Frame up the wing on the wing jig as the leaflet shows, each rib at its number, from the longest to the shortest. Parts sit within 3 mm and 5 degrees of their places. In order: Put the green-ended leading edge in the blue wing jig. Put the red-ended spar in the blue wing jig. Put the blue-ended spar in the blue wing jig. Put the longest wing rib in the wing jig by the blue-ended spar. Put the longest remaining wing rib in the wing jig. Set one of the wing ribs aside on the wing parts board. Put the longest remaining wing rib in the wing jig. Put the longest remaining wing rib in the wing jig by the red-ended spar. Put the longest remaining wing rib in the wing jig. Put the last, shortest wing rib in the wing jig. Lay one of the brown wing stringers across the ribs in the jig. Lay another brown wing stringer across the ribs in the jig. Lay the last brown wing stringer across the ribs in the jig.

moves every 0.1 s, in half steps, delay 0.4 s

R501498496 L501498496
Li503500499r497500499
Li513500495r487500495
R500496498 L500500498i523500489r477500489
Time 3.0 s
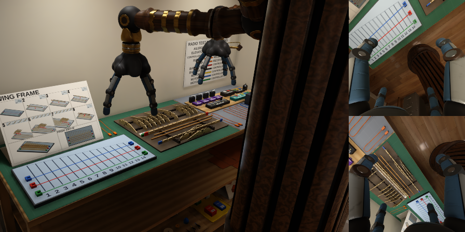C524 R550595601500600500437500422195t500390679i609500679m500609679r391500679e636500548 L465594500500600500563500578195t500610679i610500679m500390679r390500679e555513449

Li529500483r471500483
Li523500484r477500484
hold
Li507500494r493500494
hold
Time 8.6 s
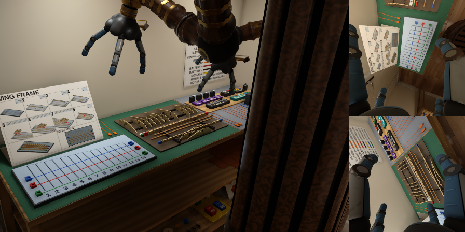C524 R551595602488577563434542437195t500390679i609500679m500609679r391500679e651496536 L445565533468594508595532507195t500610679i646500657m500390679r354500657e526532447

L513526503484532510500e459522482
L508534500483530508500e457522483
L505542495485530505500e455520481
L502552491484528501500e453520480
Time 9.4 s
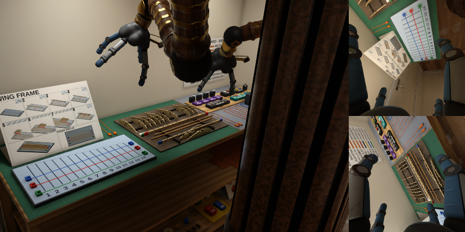C524 R551595603488577563434542437195t500390679i609500679m500609679r391500679e651496536 L449574537455589504577541452195t500610679i646500657m500390679r354500657e507542437

L497568468488516492500e464514477
L495566468490512490500e467512479
L495564466491510488500e469510480
L491558469495506487500e471506482
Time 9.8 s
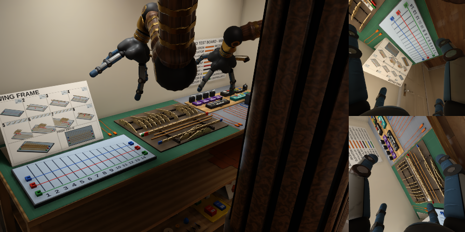C524 R551595603488577563434542437195t500390679i609500679m500609679r391500679e651496536 L449589533457590500568533435195t500610679i646500657m500390679r354500657e498546431

L488552472497504486500e472506484
L486548474499502486500e472504486
L486544474499498486500e475504487
L484538475501496487500e477502489
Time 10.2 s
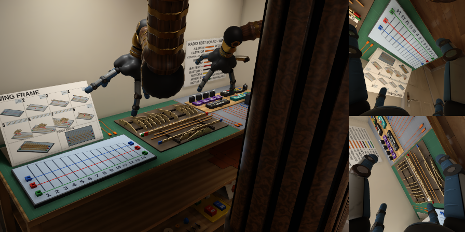C524 R551595602488577563434542437195t500390679i609500679m500609679r391500679e651496536 L448604527464593496564522426195t500610679i646500657m500390679r354500657e491549426

L485536477503496487500e477502489
L485532479503496487500e477500489
L485528481503494487500e478502493
L485526481503494487500e480502492
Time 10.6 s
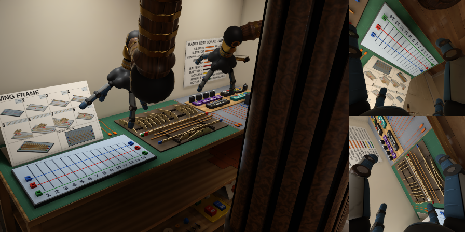C524 R551595602488577563434542437195t500390679i609500679m500609679r391500679e651496536 L446615521473596495566514426195t500610679i646500657m500390679r354500657e486550422

L487526480503494487500e482500492
L490524482504496489500e484500491
L490520484504496491500e486500493
L492518483502494491500e487500495
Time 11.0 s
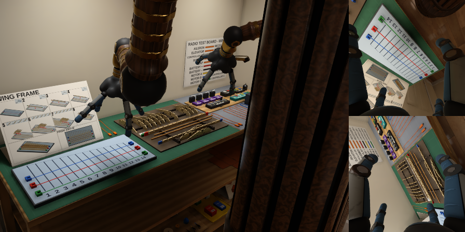C524 R551595602488577563434542437195t500390679i609500679m500609679r391500679e651496536 L443623518483598496570509429195t500610679i646500657m500390679r354500657e482551419

L492516483502494491500e487500495
L495514487502496491500e489500494
L495512489503496493500e489498496
L495510489503496495500
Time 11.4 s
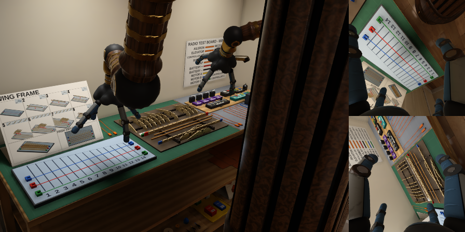C524 R551595602488577563434542437195t500390679i609500679m500609679r391500679e651496536 L441628514491600498573505432195t500610679i646500657m500390679r354500657e479552416

L495508489501498496500
L496506491501498496500
L499504494501498496500
L501502494502498498500
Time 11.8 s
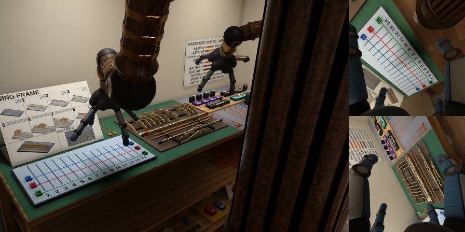C524 R551595603488577563434542437195t500390679i609500679m500609679r391500679e651496536 L440632512497600499576502435195t500610679i646500657m500390679r354500657e477552414

L499500496
hold
hold
hold
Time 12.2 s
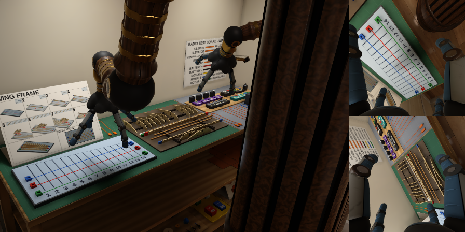C524 R551595602488577563434542437195t500390679i609500679m500609679r391500679e651496536 L439633511500600500577500436195t500610679i646500657m500390679r354500657e477552414

hold
hold
L501496494
hold
L501498496
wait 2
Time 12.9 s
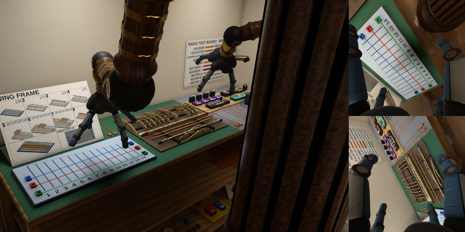C524 R551595603488577563434542437195t500390679i609500679m500609679r391500679e651496536 L439633510500600500577500436195t500610679i646500657m500390679r354500657e477552413

Lt500494500m500506500
Lt500489500m500511500
Lt500488500m500512500
Lt500491500m500511500
Lt500494500m500511500
Lt500495500m500511500
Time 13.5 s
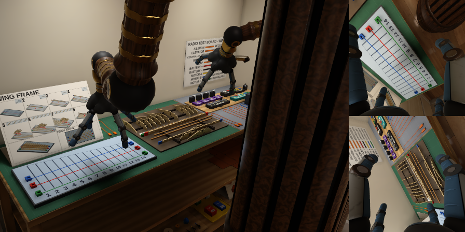C524 R551595603488577563434542437195t500390679i609500679m500609679r391500679e651496536 L439633510500600500577500436188t500604679i646500657m500396679r354500657e477552413

Lt500495500m500511500
Lt500493500m500511500
Lt500492500m500511500
Lt500492500m500511500
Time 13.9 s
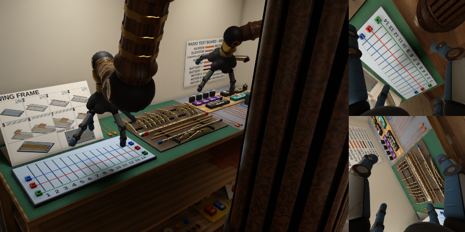C524 R551595602488577563434542437195t500390679i609500679m500609679r391500679e651496536 L439633510500600500577500436163t500593679i646500657m500410679r354500657e477552413

Lt500492500m500512500
Lt500492500m500512500
Lt500492500m500512500
Lt500492500m500512500
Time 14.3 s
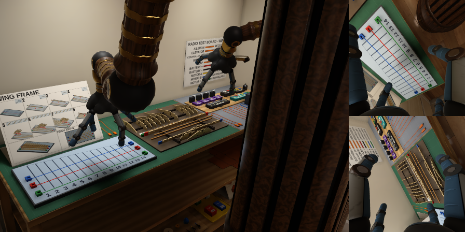C524 R551595603488577563434542437195t500390679i609500679m500609679r391500679e651496536 L439633510500600500577500436141t500584679i646500657m500423679r354500657e477552413

Lt500492500m500512500
Lt500490500m500512500
Lt500489500m500513500
Lt500488500m500513500
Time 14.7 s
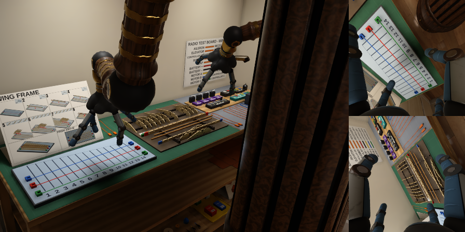C524 R551595602488577563434542437195t500390679i609500679m500609679r391500679e651496536 L439633510500600500577500436117t500574679i646500657m500438679r354500657e477552413

Lt500488500m500513500
Lt500487500m500513500
Lt500487500m500513500
Lt500487500m500513500
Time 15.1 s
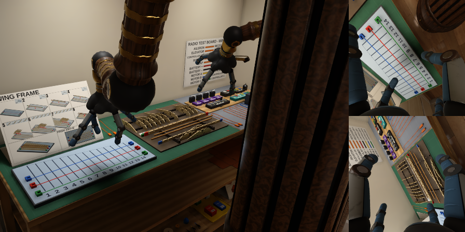C524 R551595602488577563434542437195t500390679i609500679m500609679r391500679e651496536 L439633510500600500577500436089t500561679i646500657m500452679r354500657e477552413

Lt500487499m500513499
Lt500487499m500514499
Lt500487500m500513500
Lt500489500m500506500
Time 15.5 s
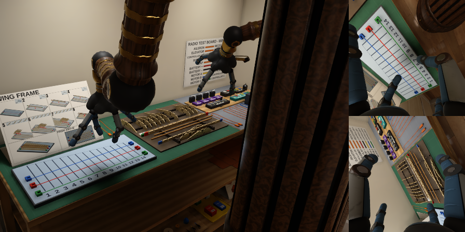C524 R551595602488577563434542437195t500390679i609500679m500609679r391500679e651496536 L439633510500600500577500436058t500545679i646500657m500467680r354500657e477552413

Lt500488500m500505499
Lt500488500m500503499
Lt500498499m500506498
Lt500490493i495500504m500520489r505500504
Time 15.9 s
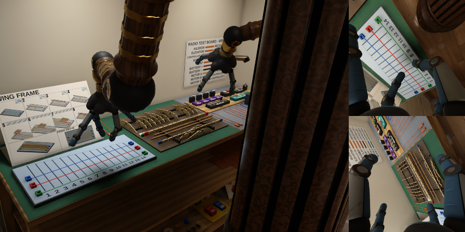C524 R551595602488577563434542437195t500390679i609500679m500609679r391500679e651496536 L439633510500600500577500436028t500529679i646500657m500481680r354500657e477552413

Lt500496500i499500500m500500501r501500500
Lt500492497i498500502m500508495r502500502
Lt500486493i494500505m500515489r506500505
Lt500502502i502500498m500493503r498500498
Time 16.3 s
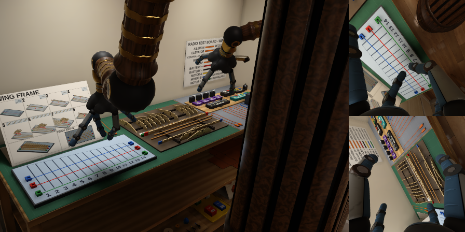C524 R551595602488577563434542437195t500390679i609500679m500609679r391500679e651496536 L439633510500600500577500436011t500520677i645500658m500489676r355500658e477552413

Lt500500501i500500499m500500501r500500499
Lt500505503i492500506m500493504r508500506
Lt500502501i503500498m500496502r497500498
Lt500503503m500492504
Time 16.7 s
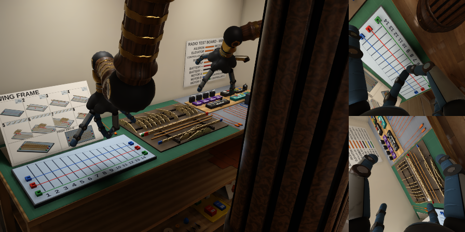C524 R551595602488577563434542437195t500390679i609500679m500609679r391500679e651496536 L439633510500600500577500436000t500511675i641500662m500495673r359500662e477552413

Lt500501502i507500494r493500494
B500499500
B501495499
Lr497500497 B502490498
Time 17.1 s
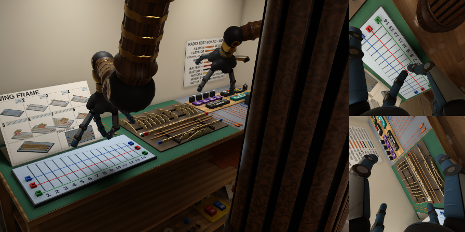C524 R551595602488577563434542437195t500390679i609500679m500609679r391500679e651496536 L439633510500600500577500436008t500516678i644500660m500488677r356500660e477552413

L502500500 B503485497
R502500502500500502500 B504480497
B506475496
B507470495
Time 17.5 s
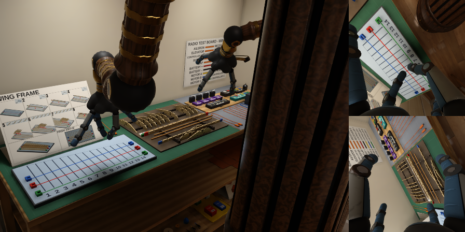C524 R552595604489577563434542437195t500390679i609500679m500609679r391500679e652496538 L440633512500600500577500436011t500516679i646500657m500485679r357500660e478552415

B507466494
B507462494
R501498496 B508459493
B509456492
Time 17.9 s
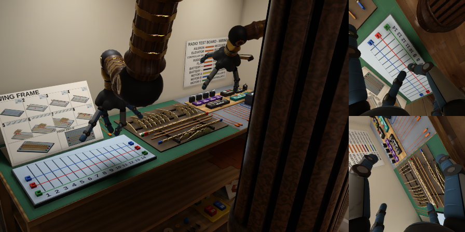C524 R560595614489577563433541438195t500390679i609500679m500609679r391500679e659496546 L447633524500600500576500435012t500516679i646500657m500485679r357500660e483552426

B510453491
B510450491
B511448491
B511446491
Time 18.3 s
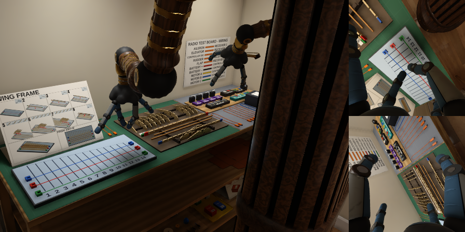C524 R573595630490577564432541440195t500390679i609500679m500609679r391500679e671497560 L458633542500600500575500434012t500516679i646500657m500485679r357500660e492552444

B511445491
B511445491
B511446491
B511446490
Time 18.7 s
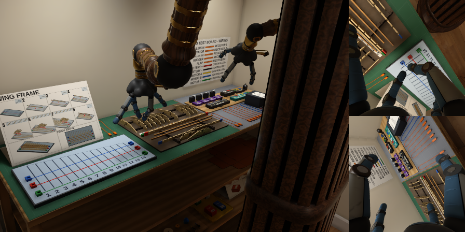C524 R590595650492577564430541442195t500390679i609500679m500609679r391500679e686497577 L472633565500600500573500432012t500516679i646500657m500485679r357500660e504552466

B511446491
B511448491
B511450491
B510452491
